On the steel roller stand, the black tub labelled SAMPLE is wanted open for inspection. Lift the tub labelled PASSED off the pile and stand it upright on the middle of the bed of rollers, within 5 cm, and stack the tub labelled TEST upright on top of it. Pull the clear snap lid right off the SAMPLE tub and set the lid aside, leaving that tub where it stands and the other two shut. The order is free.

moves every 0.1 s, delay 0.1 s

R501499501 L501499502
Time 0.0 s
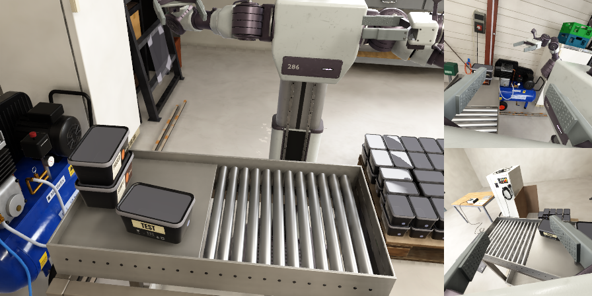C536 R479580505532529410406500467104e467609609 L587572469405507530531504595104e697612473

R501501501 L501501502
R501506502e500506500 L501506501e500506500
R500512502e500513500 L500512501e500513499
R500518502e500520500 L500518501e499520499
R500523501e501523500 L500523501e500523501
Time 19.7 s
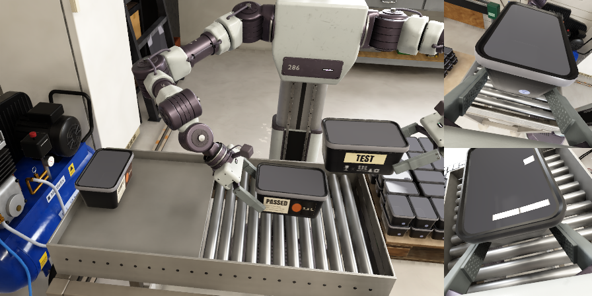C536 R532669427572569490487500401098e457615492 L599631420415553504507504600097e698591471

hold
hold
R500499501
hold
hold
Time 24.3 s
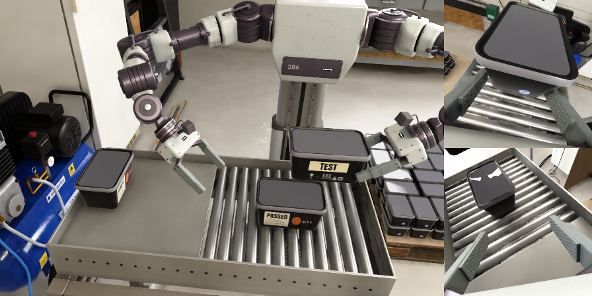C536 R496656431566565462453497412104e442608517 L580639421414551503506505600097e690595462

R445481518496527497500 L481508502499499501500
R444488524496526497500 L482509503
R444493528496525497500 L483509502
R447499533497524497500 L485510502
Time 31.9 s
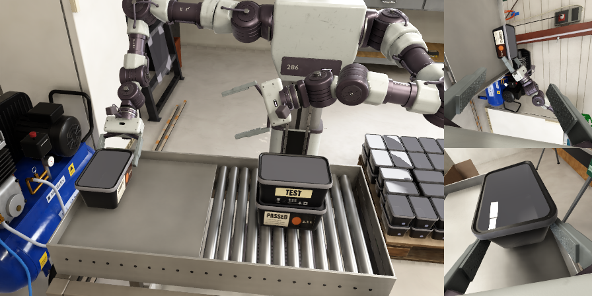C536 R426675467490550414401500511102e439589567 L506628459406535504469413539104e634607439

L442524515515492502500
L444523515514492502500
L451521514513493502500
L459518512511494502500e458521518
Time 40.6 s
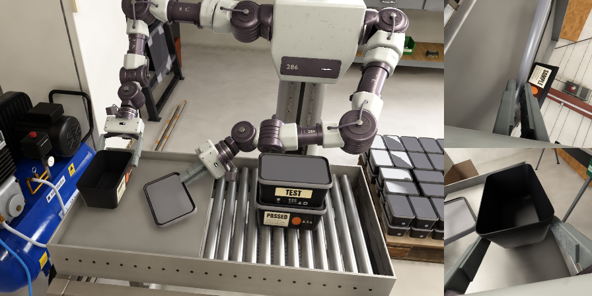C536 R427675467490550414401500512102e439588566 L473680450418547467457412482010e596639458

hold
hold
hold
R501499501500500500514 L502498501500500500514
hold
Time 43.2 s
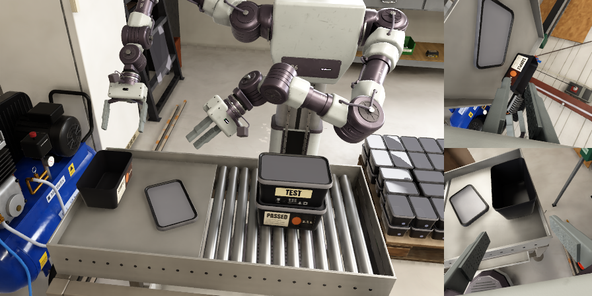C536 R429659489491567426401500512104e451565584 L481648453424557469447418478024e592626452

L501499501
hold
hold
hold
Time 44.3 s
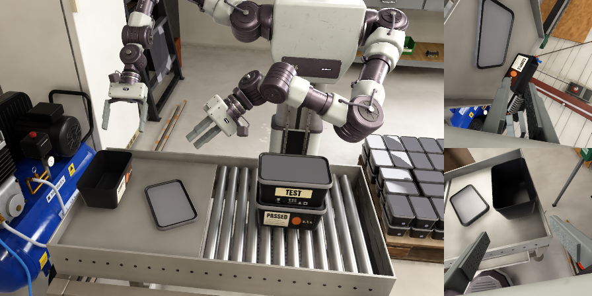C536 R429659489491567426401500512104e451565584 L482648453424557469447418478024e592626452

done
